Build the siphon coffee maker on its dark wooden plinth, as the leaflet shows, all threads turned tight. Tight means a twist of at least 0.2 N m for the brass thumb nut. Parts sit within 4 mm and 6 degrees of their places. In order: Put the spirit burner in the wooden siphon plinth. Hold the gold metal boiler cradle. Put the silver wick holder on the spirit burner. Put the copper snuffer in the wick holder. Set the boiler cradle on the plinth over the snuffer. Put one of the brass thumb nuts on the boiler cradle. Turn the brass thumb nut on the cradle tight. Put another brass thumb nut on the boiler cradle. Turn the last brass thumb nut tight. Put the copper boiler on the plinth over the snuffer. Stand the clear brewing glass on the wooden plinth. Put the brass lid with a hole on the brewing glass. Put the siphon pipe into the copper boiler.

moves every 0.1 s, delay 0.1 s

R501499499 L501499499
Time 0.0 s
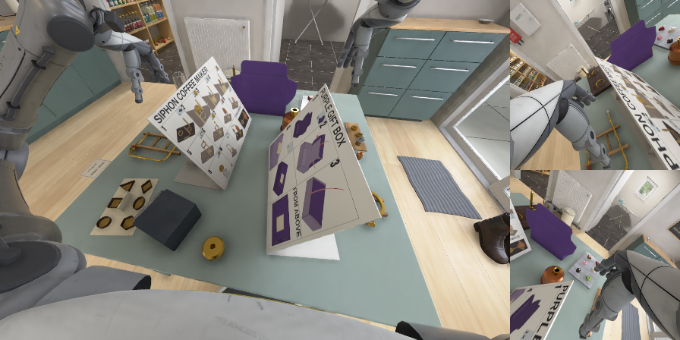C551 R561543375500600500515500599104t509490633i525612635m507613635r489613631e623520299 L427552373500600500485500401104t509510633i525388635m507387635r489387631e366556307

R501498499 L500498499
R500494499e499496501 L500494499e501496501
R500489498e499491501 L500489498e501491501
R500484498e499486501 L501484498e501486501
R501481498e499483501 L501480498e502482502
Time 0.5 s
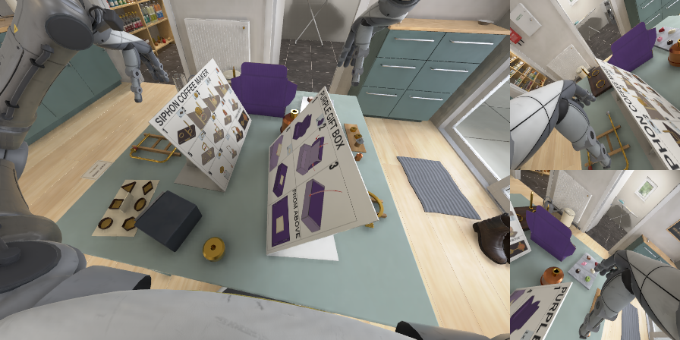C551 R561542374500600500515500599104t509490633i525612635m507613635r489613631e623520299 L427552373500600500485500401104t509510633i525388635m507387635r489387631e366557307

R501476499e498480502 L501475499e502479503
R501475499e498479502 L500474499e502478503
R500476499e498479502 L500476499e502478502
R500478499e499480501 L501478499e501479501
R501479499e499481501 L501478498e501480502
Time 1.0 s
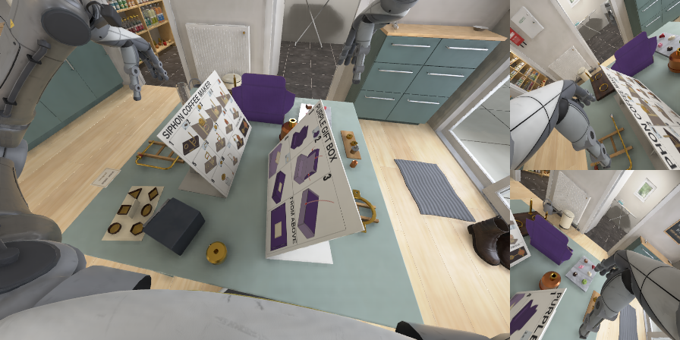C551 R561541375500600500515500599104t509490633i525612635m507613635r489613631e623520299 L427551373500600500485500401104t509510633i525388635m507387635r489387631e366556308

R501482498e500484501 L500481498e501483502
R501482498e500484501 L500482499e501484501
R500480499e499482502 L501480499e502482502
R501477499e499479502 L501477499e502479502
R501477498e499479501 L501476498e501478502
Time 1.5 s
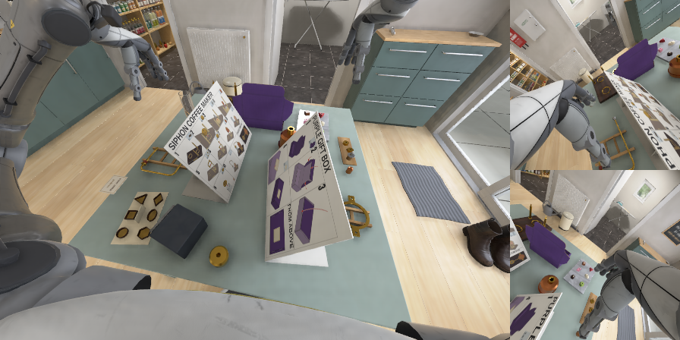C551 R561541375500600500515500599104t509490633i525612635m507613635r489613631e623521299 L427551373500600500485500401104t509510633i525388635m507387635r489387631e366556308

R501480498e499481501 L501480498e501481501
R500480499e499482502 L500479498e502482502
R500477499e499480502 L500477499e502480502
R501477499e499479501 L500477499e501478502
R501480498e499482501 L501481499e501481501
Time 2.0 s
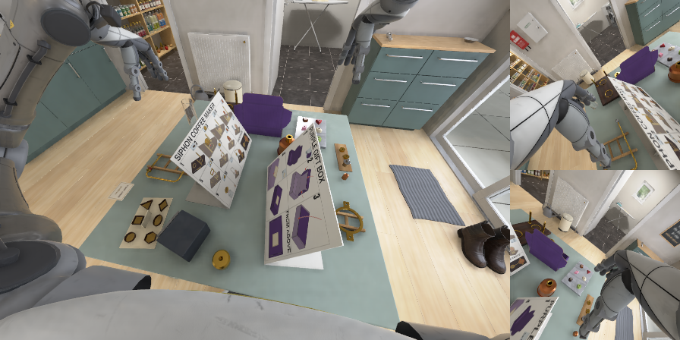C551 R561541374500600500515500599104t509490633i525612635m507613635r489613631e623521299 L427551373500600500485500401104t509510633i525388635m507387635r489387631e366557308

R501481498e499483501 L501480498e502482502
R500481499e499482502 L501480498e502482502
R501479499e499480502 L501478499e501480502
R501478498e499480501 L500478499e501479501
R501478498e499481501 L500478498e501481502
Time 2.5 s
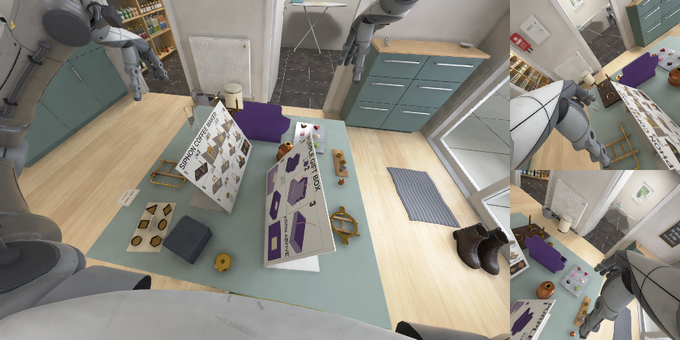C551 R561541375500600500515500599104t509490633i525612635m507613635r489613631e623520299 L427551373500600500485500401104t509510633i525388635m507387635r489387631e366556308

R500481498e499483502 L501481498e502483502
R500480499e499482502 L501480499e502481502
R501480499e499481502 L501480499e501481501
R501482498e500482501 L500482498e501482500
R501488498e500487501 L500487498e501487500
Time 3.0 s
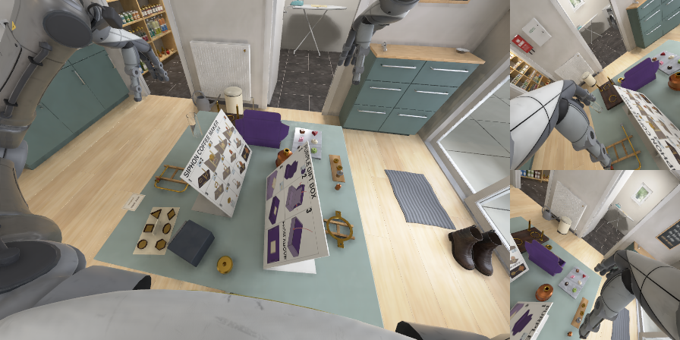C551 R561542374500600500515500599104t509490633i525612635m507613635r489613631e623521299 L427551373500600500485500401104t509510633i525388635m507387635r489387631e366557307

R501493498e500494501 L501492498
hold
hold
L500499499
hold
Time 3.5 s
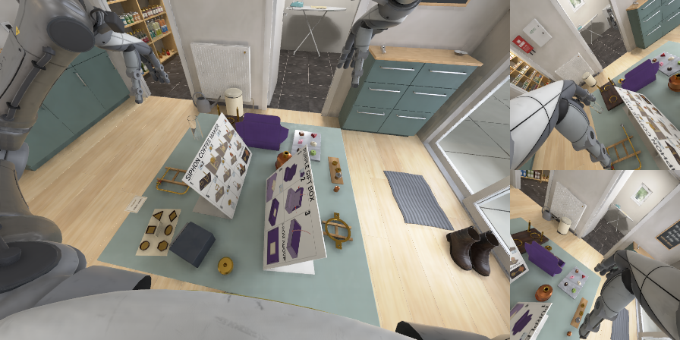C551 R561543374500600500515500599104t509490633i525612635m507613635r489613631e624520299 L427553372500600500485500401104t509510633i525388635m507387635r489387631e365556307

R500498498
R500499498
R499501498500499502500
R496504496499499504500
R492508494498498507500e504506498
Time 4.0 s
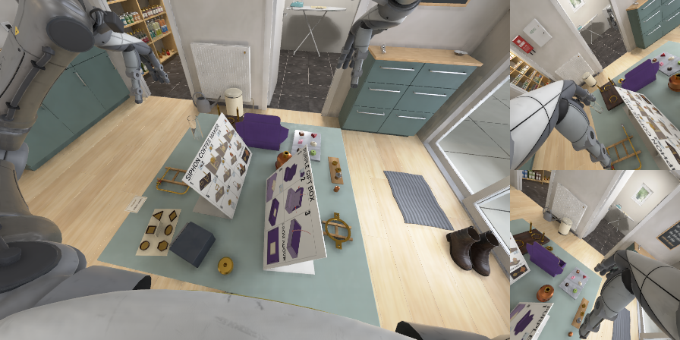C551 R560544374498600500514501599104t509490633i525612635m507613635r489613631e624521299 L427553373500600500485500401104t509510633i525388635m507387635r489387631e365556307

R488511491497497511500e506508496
R485513488496496515500e509512494
R482514484495496519500e511514492
R479514481494496523500e513517490
R476511479492498527500e514520489
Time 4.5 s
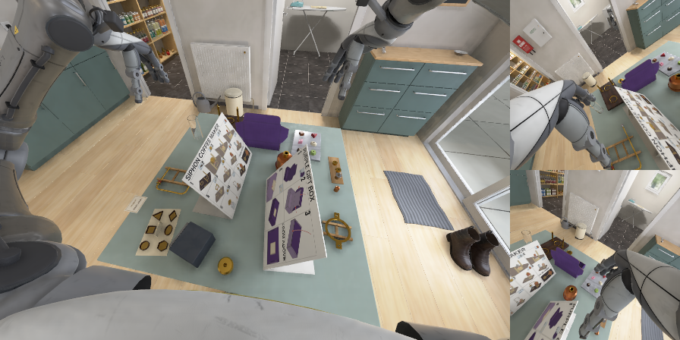C551 R551550368474596492507510599104t509490633i525612635m506613635r489613631e628525296 L427552372500600500485500401104t509510633i525388635m507387635r489387631e365556307

R475506476490499530500e515522487
R473497476489501534500e515520485
R473485477489503538500e515522484
R475469481488505542500e514521484
R480452487488507546500e512517484
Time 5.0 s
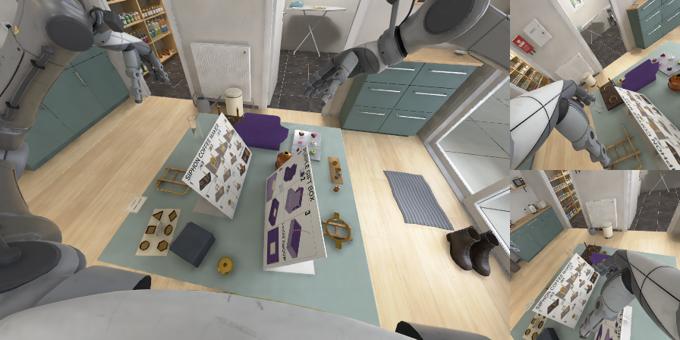C551 R535548357425563478496528596104t509490633i525612635m506613635r489613631e635535289 L427553373500600500485500401104t509510633i525388635m506387635r489387631e365557307

R487437495487509549500e510515486
R500428505486512550500e509516488
R516427515483516551500e508516488
R533433525479519552500e508516488
R550446535476522552500e507517488
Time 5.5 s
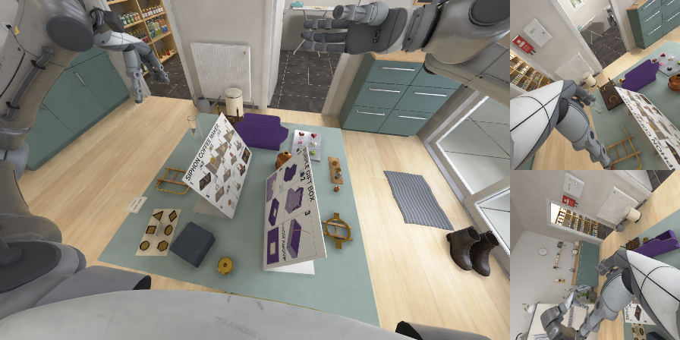C551 R533510360403479494485544588104t509490633i525612635m506613635r489613631e641540281 L427552373500600500485500401104t509510633i525388635m507387635r489387631e365556307

R566464543473524550500e508517488
R577489547469527547500e507516487
R583517548464529544500e506516487
R585541542461530542500e505513489
R582564531458531538500e505511488
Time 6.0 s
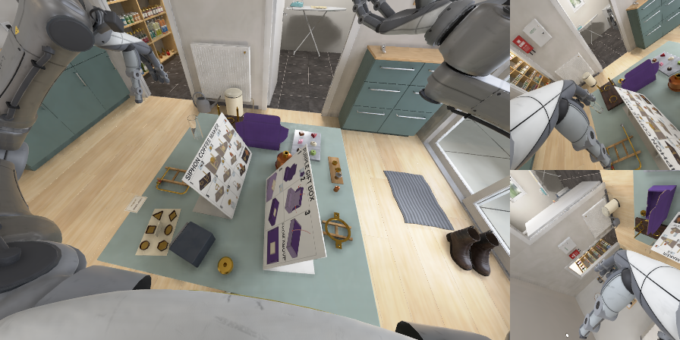C551 R572501386459430558473570566104t509490633i525612635m506613635r489613631e645547273 L427552373500600500485500401104t509510633i525388635m507387635r489387631e365557307

R576575516458531534500e504509490
R570570500460531530500e503505492
R563558486462530527500e502501495
R555548475463528526500e501499498
R546549469463525527500e500501500
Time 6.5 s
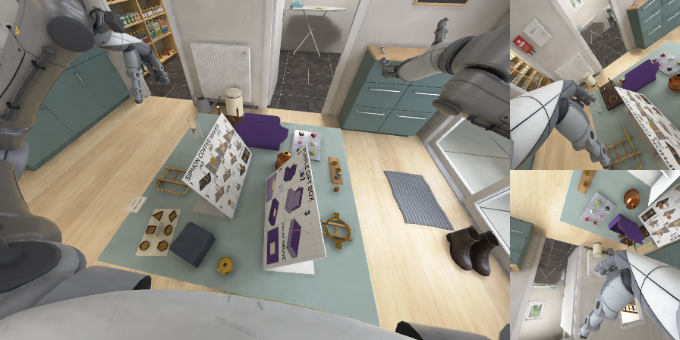C551 R613537390530484594453584529104t509490633i525612635m506613635r489613631e648550266 L427552373500600500485500401104t509510633i525388635m507387635r489387631e365556307

R533554467464522530500e499505502
R521560467465520531500e498509504
R510560467467518531500e497511506
R501554467468516531500e497510506
R494544466470514529500e497511505
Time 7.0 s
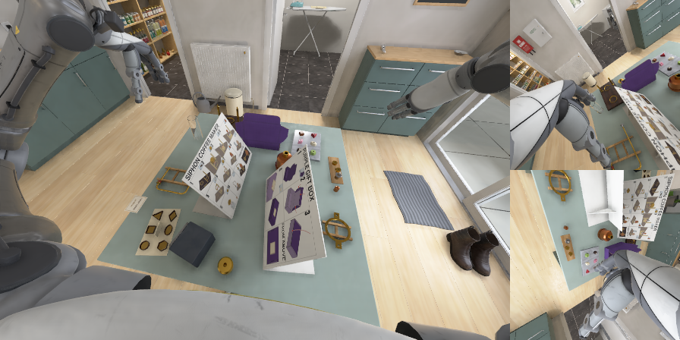C551 R626570372547559566419559505104t509490633i525612635m506613635r489613631e648553264 L427552373500600500485500401104t509510633i525388635m507387635r489387631e365556307

R490535465472511526500
R488527466475509523500
R487519469477508521500
R487512472479506519500
R488507476482504516500e497509505
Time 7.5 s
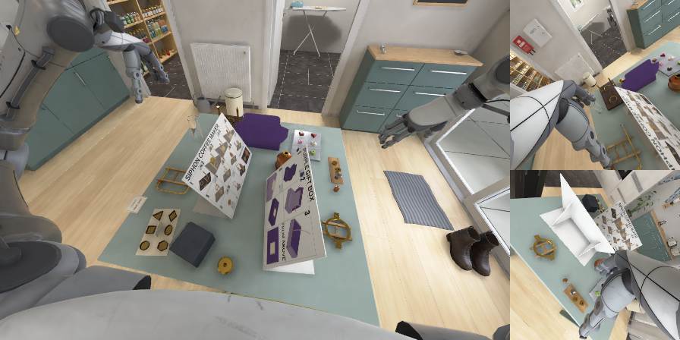C551 R619588354521595523402521503104t509490633i525612635m506613635r489613631e648557263 L427552373500600500485500401104t509510633i525388635m507387635r489387631e365556307

R490504480486503513500e497510505
R492502483488502511500
R494500487491502508500
R495499491494501505500
hold
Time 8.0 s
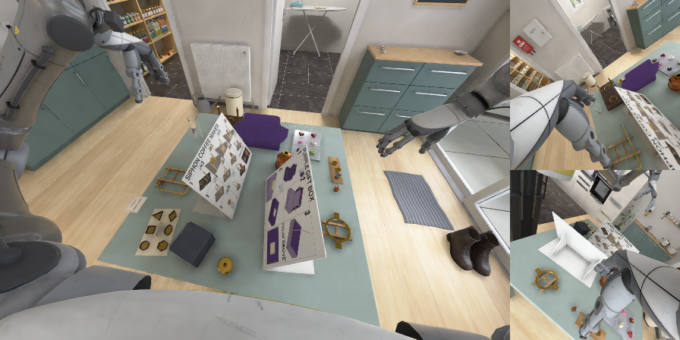C551 R614590345502600502400502505104t509490633i525612635m506613635r489613631e648560263 L427552373500600500485500401104t509510633i525388635m507387635r489387631e365556307

R499499497499500501500
hold
R500499499
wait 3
R499498498
hold
